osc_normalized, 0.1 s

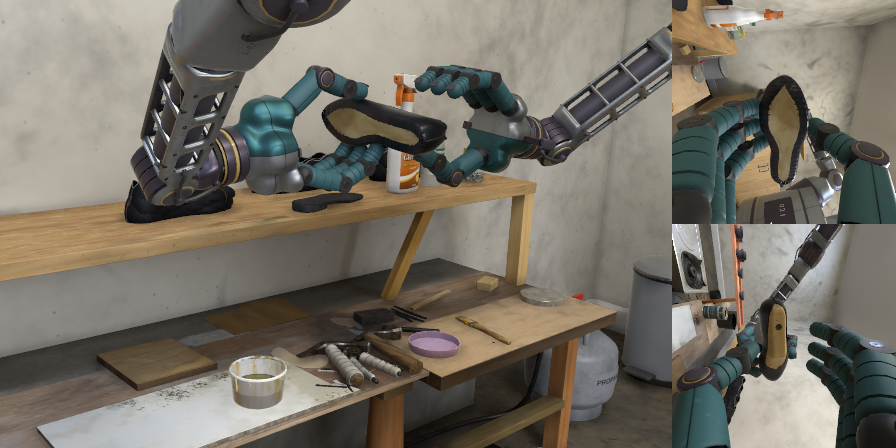R 646 12 477, -2 99 16, -9 -16 98, 85, tips 0 -58 232, 37 55 234, 0 55 234, -37 55 234. L 723 125 470, -2 -99 15, -9 15 98, 76, tips 0 53 231, 37 -48 234, 0 -51 234, -37 -39 235. Camera -190 922 587, 75 -62 -23, -64 -77 3

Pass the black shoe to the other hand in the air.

[-0.001, 0.063, -0.015, 0.000, 0.000, 0.000, 0.21, 0.000, 0.020, -0.006, 0.000, -0.006, -0.003, 0.000, -0.006, -0.003, 0.000, -0.006, -0.003, 0.000, 0.000, 0.000, 0.000, 0.000, 0.000, 0.39, 0.000, 0.000, 0.000, 0.000, 0.000, 0.000, 0.000, 0.000, 0.000, 0.000, 0.000, 0.000]
